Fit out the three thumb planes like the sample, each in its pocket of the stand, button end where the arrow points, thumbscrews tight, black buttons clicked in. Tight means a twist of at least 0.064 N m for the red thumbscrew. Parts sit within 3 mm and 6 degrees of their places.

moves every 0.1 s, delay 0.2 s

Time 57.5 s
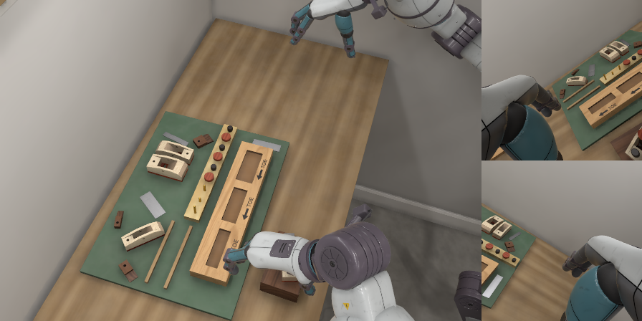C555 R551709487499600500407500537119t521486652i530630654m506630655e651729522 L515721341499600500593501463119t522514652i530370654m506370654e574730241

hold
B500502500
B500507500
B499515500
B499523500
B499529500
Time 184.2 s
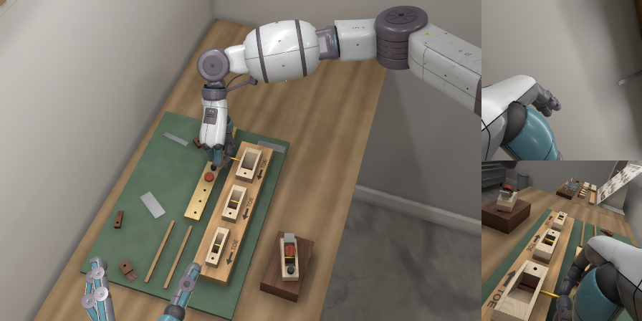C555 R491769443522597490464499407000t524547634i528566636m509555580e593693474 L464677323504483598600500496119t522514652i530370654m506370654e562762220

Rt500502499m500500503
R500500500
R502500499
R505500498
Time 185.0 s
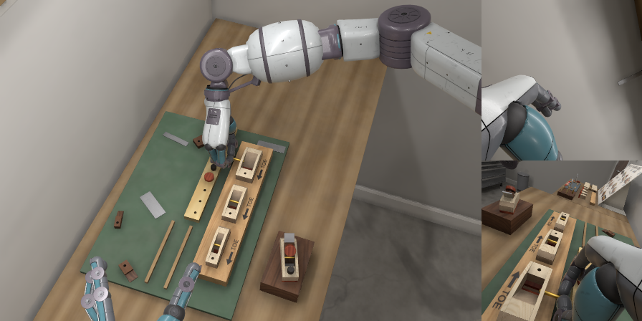C555 R493769442522597490464499407000t524547634i528566636m509555584e595693475 L464677323504483598600500496119t522514652i530370654m506370654e562762220

R505500498
R506500498
R506500499
R505500499
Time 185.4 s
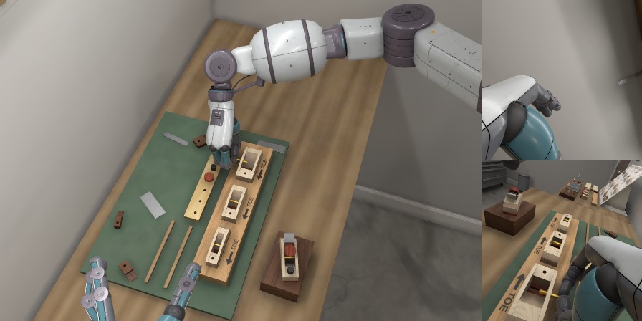C555 R495769441522597490464499407000t524547634i528566636m509555584e597693476 L464677323504483598600500496119t522514652i530370654m506370654e562762220

hold
hold
hold
Rt500501499i500498499
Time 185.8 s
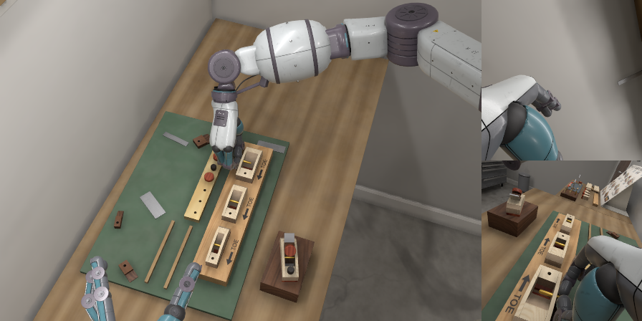C555 R497769441522597490464499407000t524547634i528566636m509555584e599693476 L464677323504483598600500496119t522514652i530370654m506370654e562762220

Rt500501500i500499500
Rt500499500i500501500
hold
Rt500498500i500502500
Rt500498500i500502500
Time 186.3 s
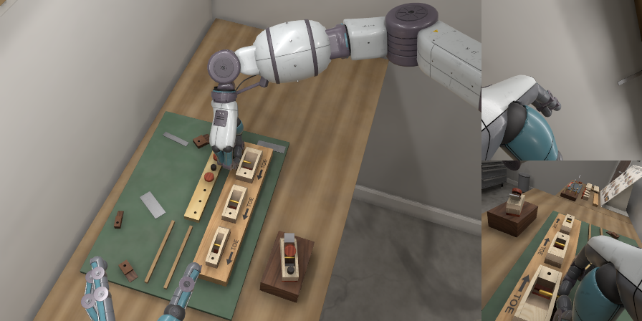C555 R497769441522597490464499407000t524547634i528567636m509555584e599693476 L464677323504483598600500496119t522514652i530370654m506370654e562762220

Rt500495500i499507500m500499504
Rm500499506
Rm500500506
Rt500499500m500500504
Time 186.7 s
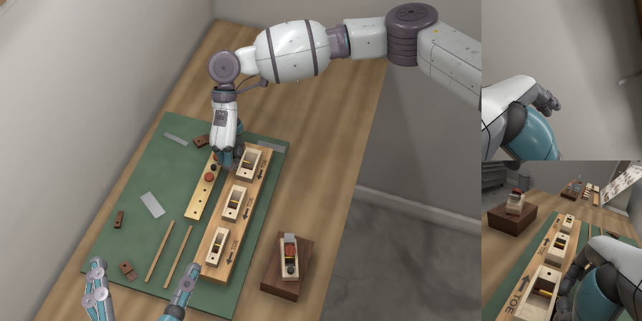C555 R497769441522597490464499407001t524542634i527573636m509554588e599693476 L464677323504483598600500496119t522514652i530370654m506370654e562762220

Rm499500503
hold
hold
hold
R498500501
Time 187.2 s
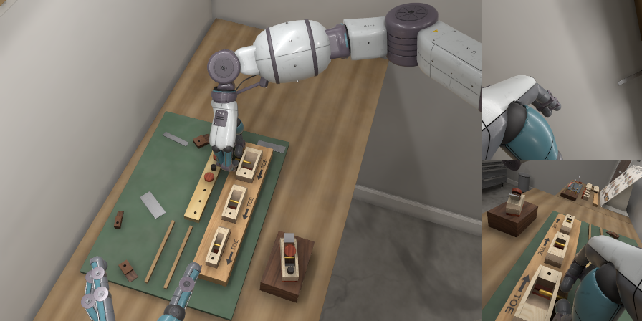C555 R497769441522597490464499407003t524541634i527574636m508554593e599693476 L464677323504483598600500496119t522514652i530370654m506370654e562762220

R494500502
R490501502500501499500
R488501499499501497500
R489502496498501495500e482500492
R491503493498501494500e482500491
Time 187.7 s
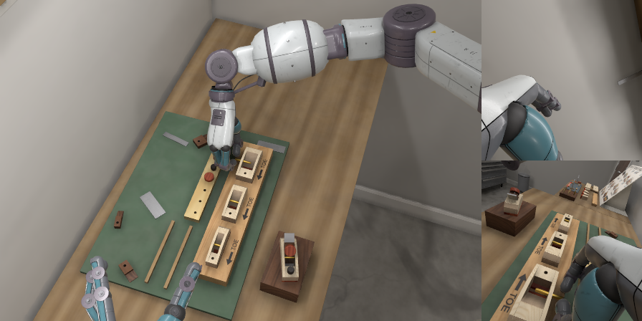C555 R494769442523597490463499407003t524541634i527574636m508554593e595694474 L464677323504483598600500496119t522514652i530370654m506370654e562762220

R494503494499502495500
hold
R500500500500500499500
hold
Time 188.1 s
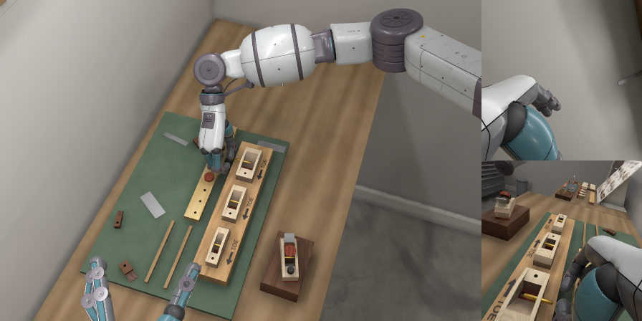C555 R491770439530594487461500408003t524541634i527574636m508554593e589694471 L464677323504483598600500496119t522514652i530370654m506370654e562762220

hold
R501500499
R503500498
R505500498
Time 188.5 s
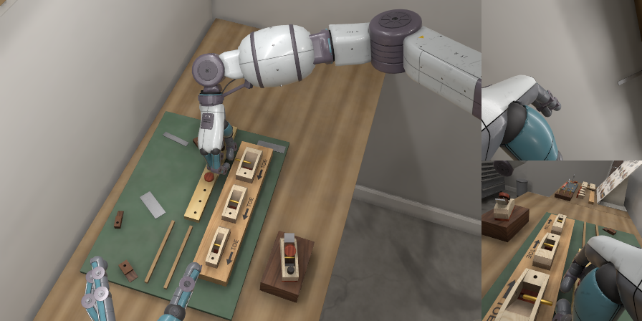C555 R492770439530594487462500408003t524541634i527574636m508554593e589694471 L464677323504483598600500496119t522514652i530370654m506370654e562762220

R506500499
R506500499
R506500498
R505500498
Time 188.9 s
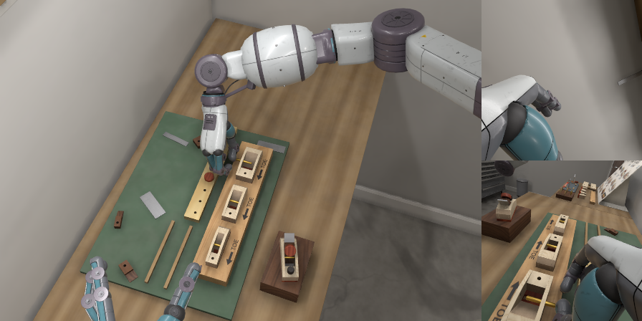C555 R494770438530594487461500408003t524541634i527574636m508554593e591694472 L464677323504483598600500496119t522514652i530370654m506370654e562762220

R504501499
R503502499
hold
R502501499
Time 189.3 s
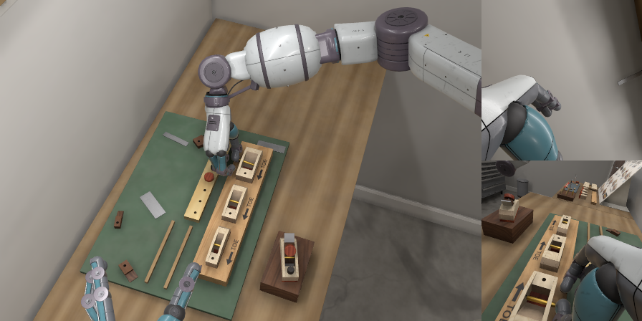C555 R495770438530594487462500408003t524541634i527574636m508554593e593694473 L464677323504483598600500496119t522514652i530370654m506370654e562762220

R504501499
R504501499t501501499
R499500500
hold
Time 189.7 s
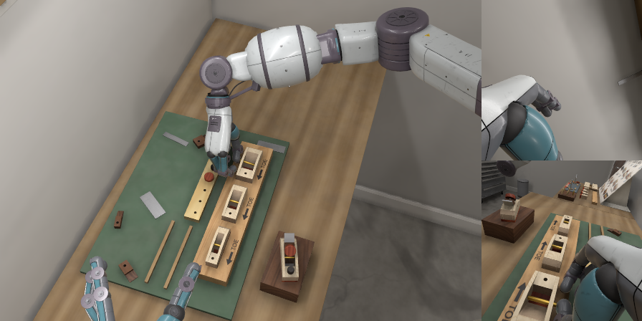C555 R496770438530594487462500408002t522542633i527574636m508554593e594694474 L464677323504483598600500496119t522514652i530370654m506370654e562762220

Rt502500500
hold
Rt502500501
hold
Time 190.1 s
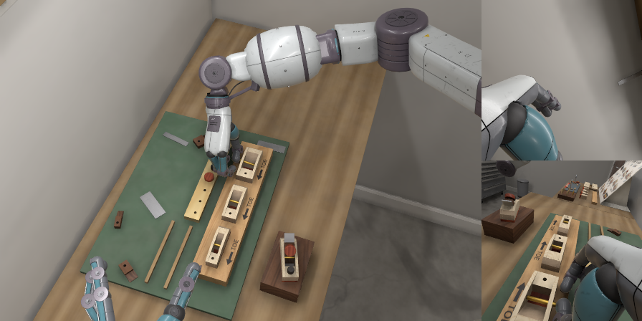C555 R496770438530594487462500408002t524542633i527574636m508554593e593694473 L464677323504483598600500496119t522514652i530370654m506370654e562762220

R500499500
R496498501
R494497502
Rt499500500
R498499501
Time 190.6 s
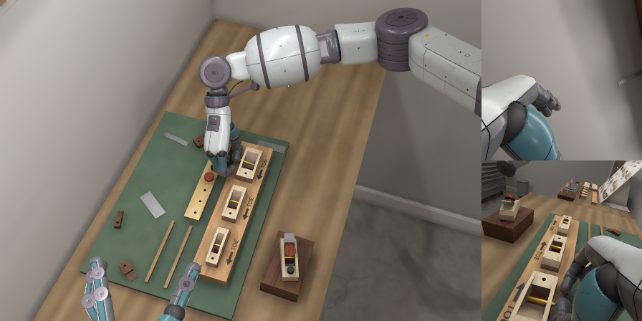C555 R494770438530594487462499408002t526542634i527574636m508554593e592694473 L464677323504483598600500496119t522514652i530370654m506370654e562762220

hold
hold
hold
R502498500
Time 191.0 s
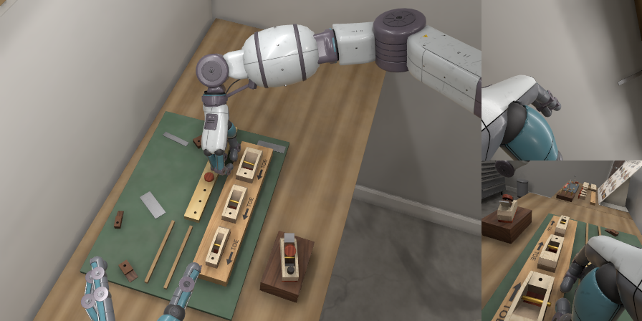C555 R494769438530594487462500408002t524542633i527574636m508554593e592694473 L464677323504483598600500496119t522514652i530370654m506370654e562762220

R503497500
R504496500
R503497500500499500500
R502498500
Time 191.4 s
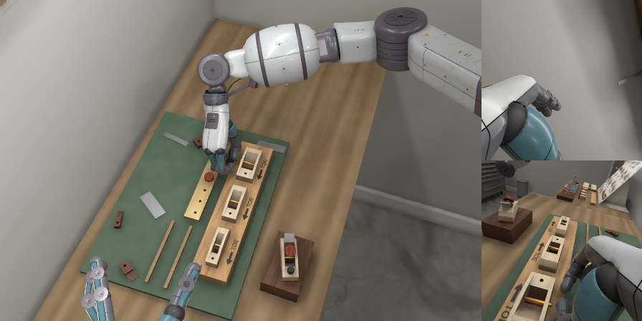C555 R495768438530594487462500408002t524542633i527574636m508554593e593694473 L464677323504483598600500496119t522514652i530370654m506370654e562762220

R501500499
R501502498
R501503498
R501503498
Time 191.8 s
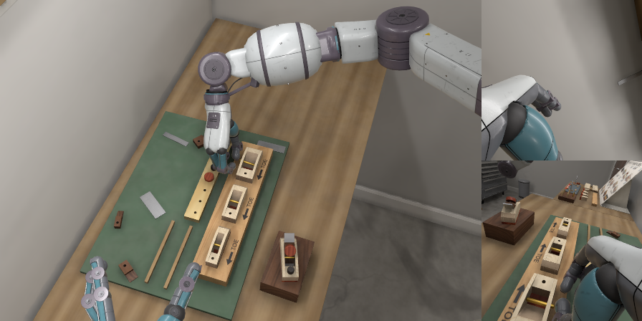C555 R496768438530594487462500407002t524542633i527574636m508554593e593694473 L464677323504483598600500496119t522514652i530370654m506370654e562762220

R501502498
R501502497
R501502497
R501503498
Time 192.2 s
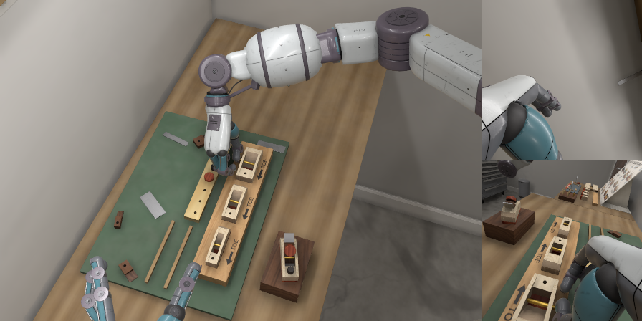C555 R496769437530594487462500407002t524542633i527574636m508554593e593694473 L464677323504483598600500496119t522514652i530370654m506370654e562762220

R501502499
R502501500
R502501501
hold
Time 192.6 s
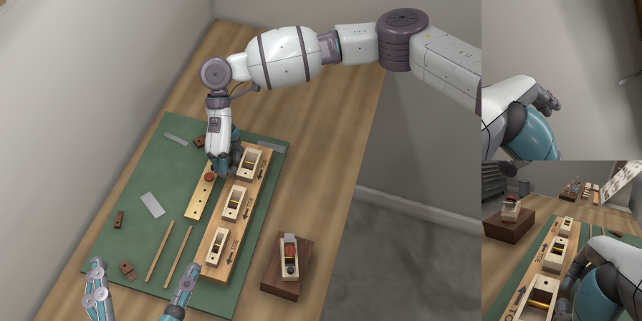C555 R496770436530594487462500407002t524542633i527574636m508554593e594695473 L464677323504483598600500496119t522514652i530370654m506370654e562762220

R500500501
R498498501
R496497502
R495497502
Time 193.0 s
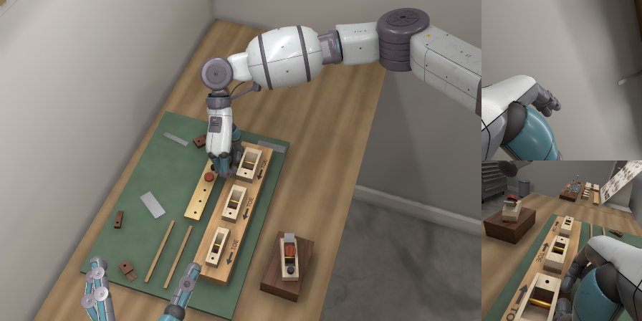C555 R496770437530594487462500407002t524542633i527574636m508554593e594695473 L464677323504483598600500496119t522514652i530370654m506370654e562762220

R496498501
hold
hold
R500499500
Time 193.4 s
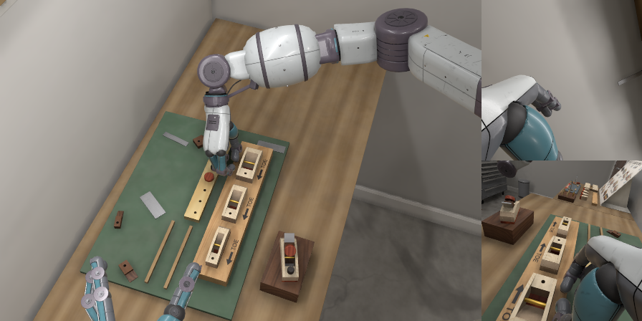C555 R495769437530594487462500407002t524542633i527574636m508554593e593694473 L464677323504483598600500496119t522514652i530370654m506370654e562762220

R498495500t500497500i499504499
R497489501t500493500i499507499
R497484502501503500500t500491500i499509500e503489505
R499481503502506500500i499506500e509486508
R502484504504511500500
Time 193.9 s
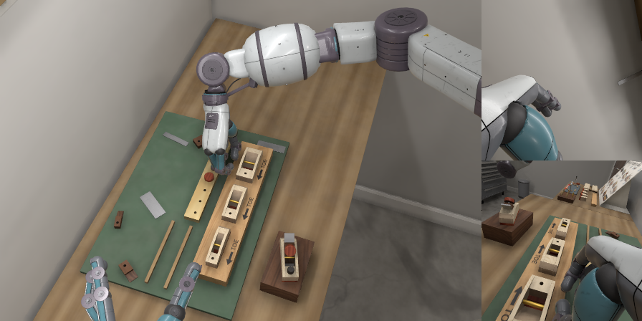C555 R494766438530594487462500407009t524538633i526579635m508554593e593692474 L464677323504483598600500496119t522514652i530370654m506370654e562762220

R506490504505515500500
R509495505506518500500
R509496505506519500500
R509496505506519501500
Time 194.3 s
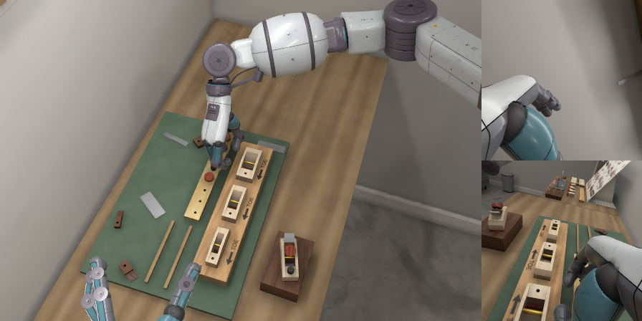C555 R495761439529595488447505416016t524533633i526583635m508554593e601688478 L464677323504483598600500496119t522514652i530370654m506370654e562762220

R509496504506519501500
R509496505506519501500e527485510
R509496505506520500500
R509497505506520500500
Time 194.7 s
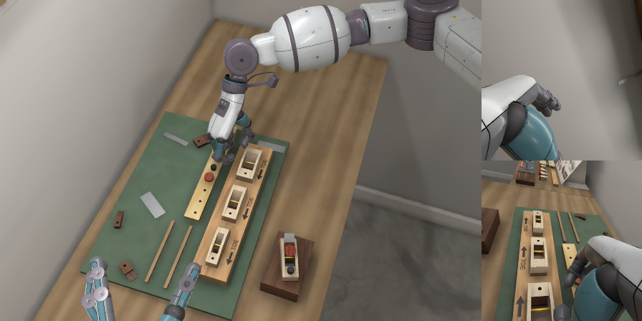C555 R499759441525596489426512434016t524533633i526584635m508554593e612683483 L464677323504483598600500496119t522514652i530370654m506370654e562762220

R509497504505519501500
R509496504505519501500
R509497505505519500500
R509498504505519500500
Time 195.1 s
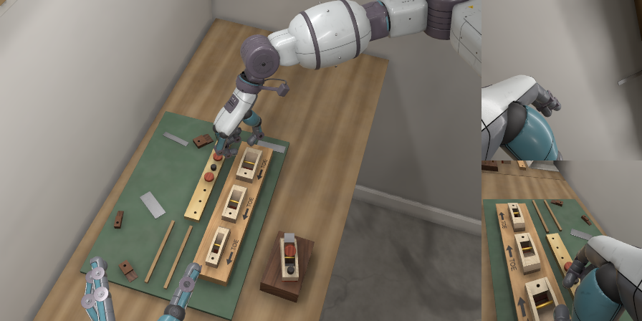C555 R502758443522597490411516458016t524533633i526584635m508554593e622679485 L464677323504483598600500496119t522514652i530370654m506370654e562762220

R508499504506520501500
R508500504506520501500
R509501504505519501500
R509502505505519501500e510495501
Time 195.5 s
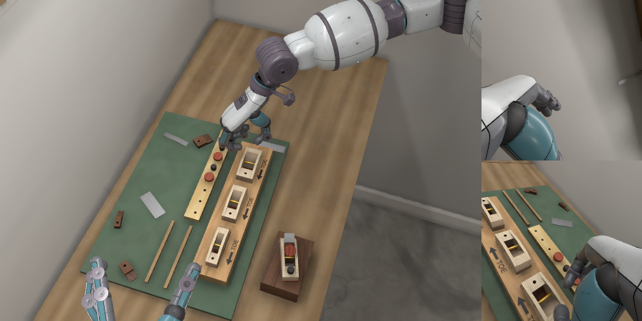C555 R506757445519598491403518487016t524533633i526584635m508554593e628676486 L464677323504483598600500496119t522514652i530370654m506370654e562762220

R509501505505520501500
R508500504504520501500
R509503504504520500500
R509501505505519500500
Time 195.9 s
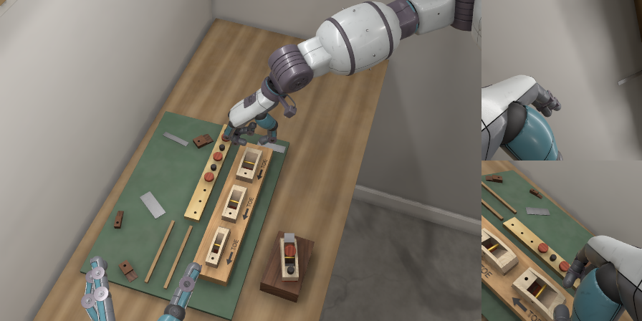C555 R509757447516598492403517515016t524533633i526584635m508554593e632675487 L464677323504483598600500496119t522514652i530370654m506370654e562762220

R508500505505519500500
R508501504504520501500
R509502503504520501500
R509501504504520501500
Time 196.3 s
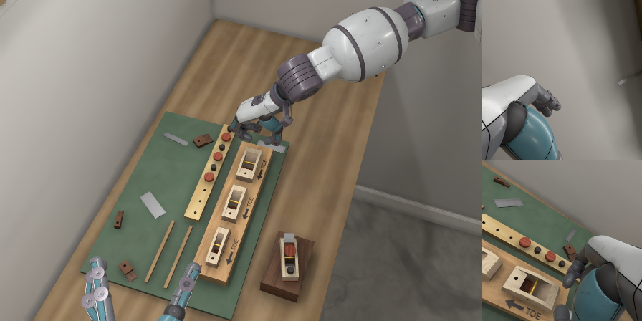C555 R513758449513599494412514546016t524533633i526584635m508554593e634677487 L464677323504483598600500496119t522514652i530370654m506370654e562762220

R509501504504520500500e494501500
R509502505503520500500
R508502504503519500500
R508503504503519500500
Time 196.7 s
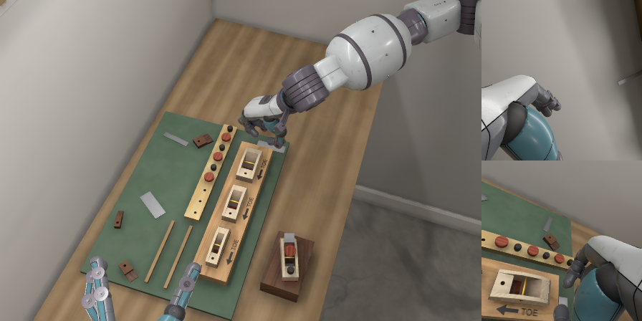C555 R517759451510599495429511570016t524533633i526584635m508554593e633678487 L464677323504483598600500496119t522514652i530370654m506370654e562762220

R509505504503520500500
R509508504503520501500
R508509504503520501500
R508510504503520500500e487507498
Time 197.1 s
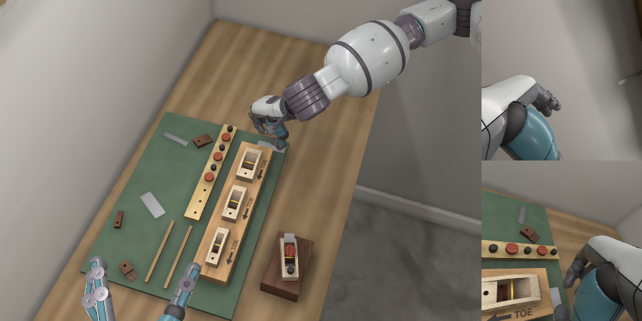C555 R520760453506600496452507587016t524533633i526584635m508554593e630681486 L464677323504483598600500496119t522514652i530370654m506370654e562762220

R509511504503520500500e486507497
R508511504502520501500e488508497
R509510504502520501500
R509510504502520501500
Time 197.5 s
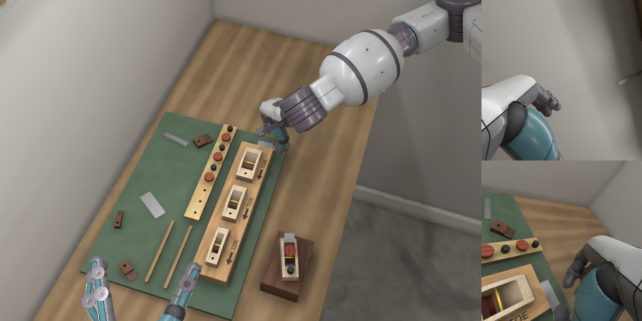C555 R523764455504600497475504597016t524533633i526584635m508554593e626684485 L464677323504483598600500496119t522514652i530370654m506370654e562762220

R508510504502519501500
R508511505502520501500
R508510504501520501500
R508512503501518501500e492508497
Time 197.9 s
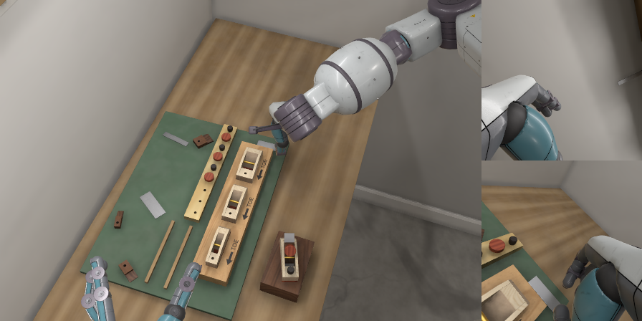C555 R526768457501600499503501600016t524533633i526584635m508554593e623688484 L464677323504483598600500496119t522514652i530370654m506370654e562762220

R507513504501515500500
R505512503501510500500
R502510501500505500500
R501506500500502500500
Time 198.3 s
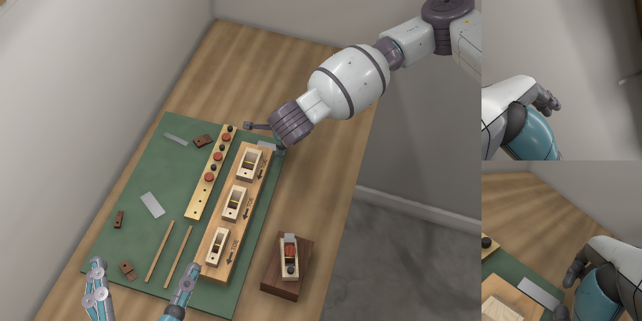C555 R529773459499600500527501596016t524533633i526584635m508554593e621691482 L464677323504483598600500496119t522514652i530370654m506370654e562762220

hold
hold
hold
hold
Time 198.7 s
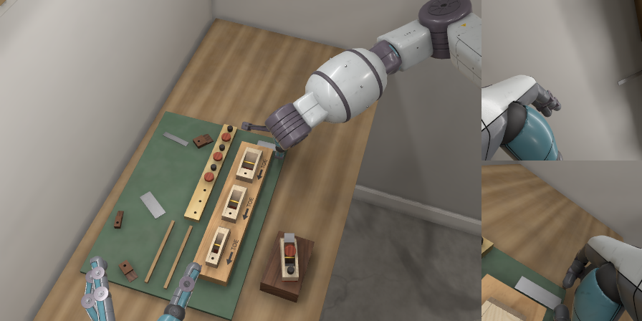C555 R530775459499600500530501595016t524533633i526584635m508554593e620692482 L464677323504483598600500496119t522514652i530370654m506370654e562762220

R500503500
R500505500
R500506500500500499500
R500506500
R500506500
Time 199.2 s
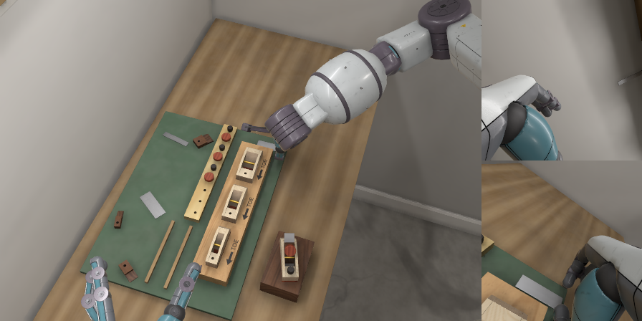C555 R530776459499600500530500595016t524533633i526584635m508554593e620693482 L464677323504483598600500496119t522514652i530370654m506370654e562762220

R500506500
R500506500
R501506500
R500506500
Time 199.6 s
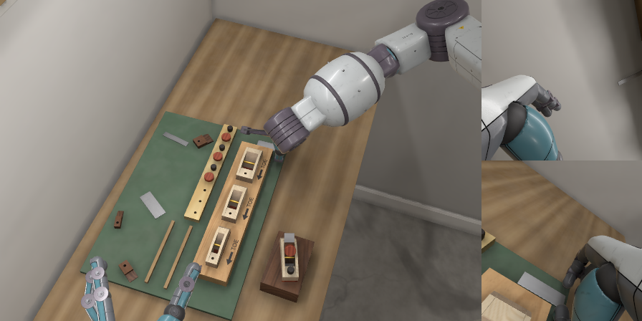C555 R530779459500600500530500595016t524533633i526584635m508554593e620694481 L464677323504483598600500496119t522514652i530370654m506370654e562762220

R500506500
R500506500
R500505500
R500499500
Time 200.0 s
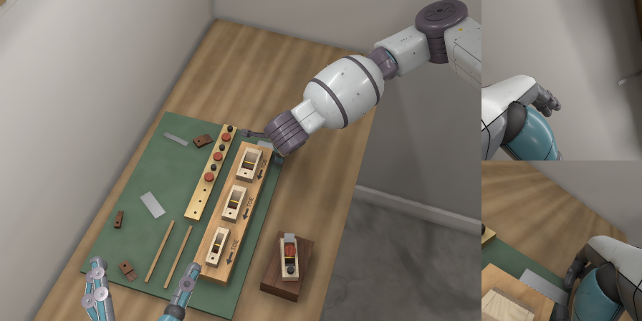C555 R530781459499600500530500595016t524533633i526583634m508554593e620695481 L464677323504483598600500496119t522514652i530370654m506370654e562762220

hold
R499500500i500501501
hold
hold
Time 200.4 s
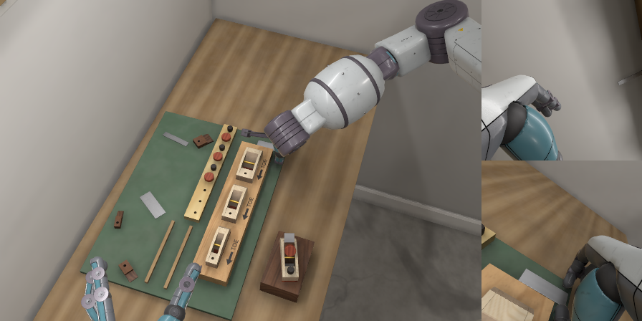C555 R530781459500600500530500595016t524533633i526584635m508554593e620695481 L464677323504483598600500496119t522514652i530370654m506370654e562762220

hold
Rt500504500i500497500
Rt500505500i500495500
hold
Ri501495500
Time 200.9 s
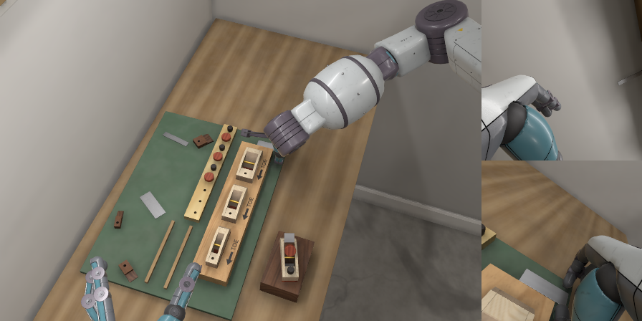C555 R530781459500600500530500595012t524535633i526582635m508554593e620695481 L464677323504483598600500496119t522514652i530370654m506370654e562762220

Ri501495500
Rt500501500i501495500
Rt500502500i500495500
Rt500499500i500498500
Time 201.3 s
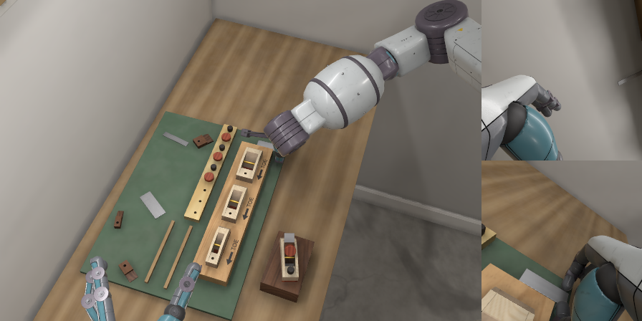C555 R530781459499600500530500595007t524538634i527576636m508554593e620695481 L464677323504483598600500496119t522514652i530370654m506370654e562762220

Rt500501499i500497499m500500499
Rt501505497i501495497m501500496
R500501500t501508496i501493496
Rm500500496
Rt501509497i502491497m500500496
R500501500m500500496
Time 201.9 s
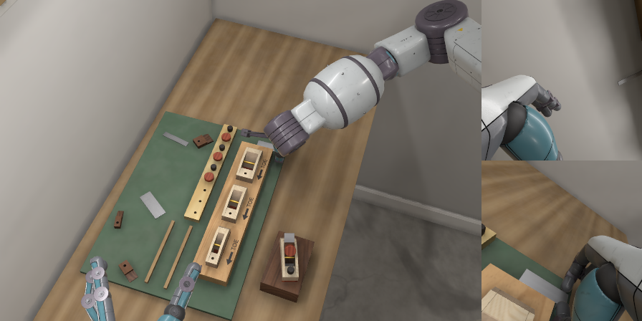C555 R530781459500600500530500595007t524537633i527575635m509554589e620695481 L464677323504483598600500496119t522514652i530370654m506370654e562762220

Rm500500496
Rm500500496
hold
Rm500500496
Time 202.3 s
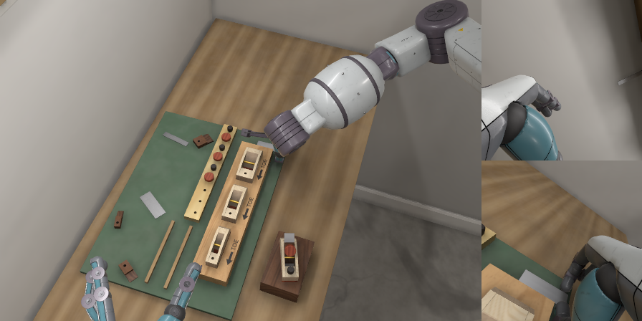C555 R530781459499600500530500595007t524537633i527575636m509554584e620695481 L464677323504483598600500496119t522514652i530370654m506370654e562762220

hold
hold
R500500500m500502498
R500498500
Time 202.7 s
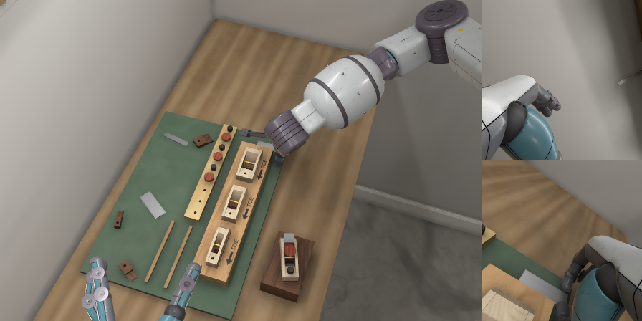C555 R530781459499600500530500595007t524537634i527575636m509554580e620695481 L464677323504483598600500496119t522514652i530370654m506370654e562762220

R500493500
R499487500
R500478501
R500471501
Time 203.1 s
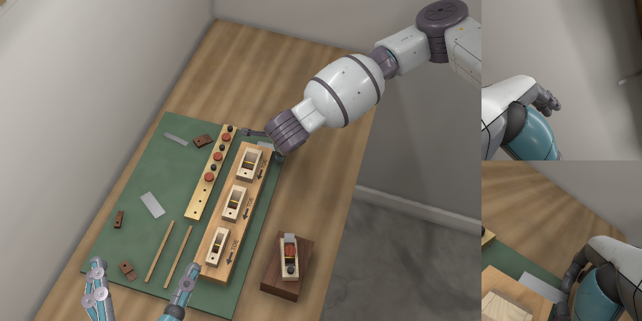C555 R530777458499600500530500595008t524537634i527575636m509556578e620694482 L464677323504483598600500496119t522514652i530370654m506370654e561762220

R499466501
R499465500499499499500e501485504
R498461499499498499500e500482504
R496456497500496499500e499482504
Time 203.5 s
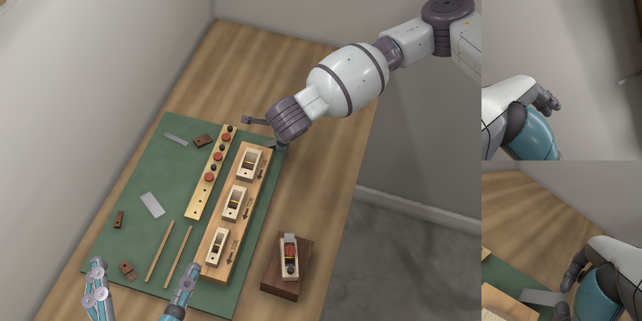C555 R530765459499600500530501596008t524537634i527575636m509556578e621690483 L464677323504483598600500496119t522514652i530370654m506370654e562762220

R493451494500493499500e497482503
R492449492499490498500e495480503
R490450490499488498500e493472504
R489458489499487497500e491467504
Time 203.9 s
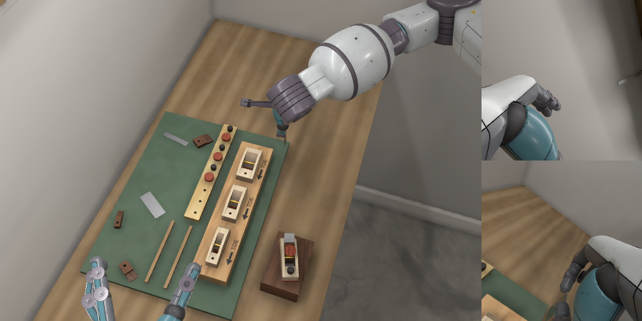C555 R528745457501600499521501598008t524537634i527575636m509556578e621682485 L464677323504483598600500496119t522514652i530370654m506370654e562762220

R487471487499485497500e490470502
R485484485498483497500e491481500
R485495483497481497500e493491500
R485499483497480498500
